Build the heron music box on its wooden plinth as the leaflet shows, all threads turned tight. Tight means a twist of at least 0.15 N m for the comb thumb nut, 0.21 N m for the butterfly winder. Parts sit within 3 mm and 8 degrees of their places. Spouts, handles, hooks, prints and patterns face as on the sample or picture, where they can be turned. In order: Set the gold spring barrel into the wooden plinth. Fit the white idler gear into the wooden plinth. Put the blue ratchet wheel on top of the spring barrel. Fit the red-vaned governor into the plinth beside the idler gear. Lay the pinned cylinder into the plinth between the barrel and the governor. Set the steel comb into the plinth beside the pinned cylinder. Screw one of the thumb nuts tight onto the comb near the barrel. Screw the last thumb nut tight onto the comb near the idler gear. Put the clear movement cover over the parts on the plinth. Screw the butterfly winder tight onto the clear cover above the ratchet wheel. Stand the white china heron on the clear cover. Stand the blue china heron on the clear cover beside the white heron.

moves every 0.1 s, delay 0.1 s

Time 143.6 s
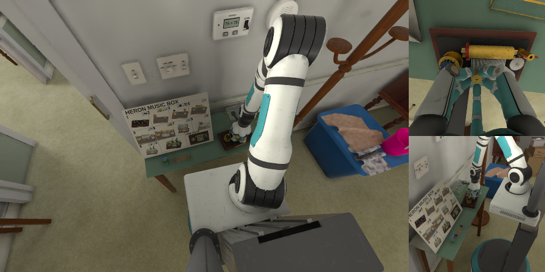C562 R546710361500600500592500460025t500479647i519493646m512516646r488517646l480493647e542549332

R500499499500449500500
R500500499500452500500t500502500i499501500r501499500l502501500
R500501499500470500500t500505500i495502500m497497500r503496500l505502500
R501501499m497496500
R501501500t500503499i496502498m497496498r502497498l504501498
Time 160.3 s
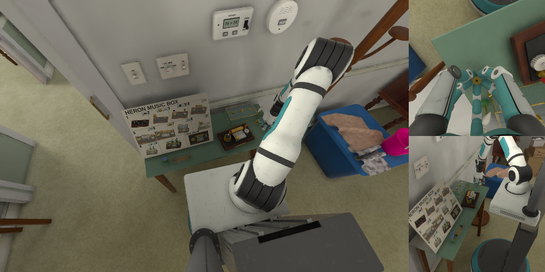C562 R592714382500600500441500581016t500484646i515495645m510513645r490513645l485495646e568563336

R480490490500467500500
R480491490500467500500
R480492490500466500500
R479492490500466501500
R480492490500467501500
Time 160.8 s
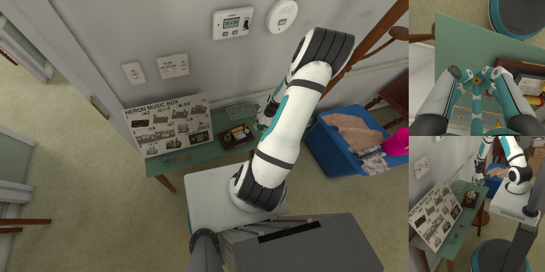C562 R582709377500600500405500530016t500484646i515495645m510513645r490513645l485495646e562556333

R480492491500467500500
R480492490500467500500
R480492490500467500500
R480493490500466500500
R480493491500466501500m493493495l511502494
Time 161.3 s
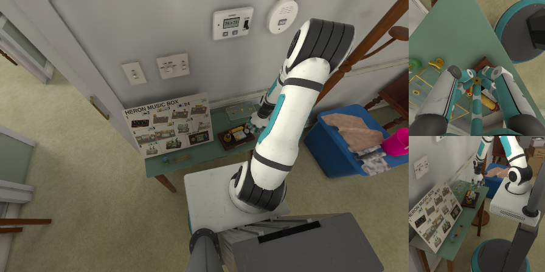C562 R571705372500600500405500469016t500484646i515495645m510513645r490513645l485495646e556551330

R480494490500467501500
R481494490500467500500
R482496491500470500500
R485498493500474500500
R490503494500482501500
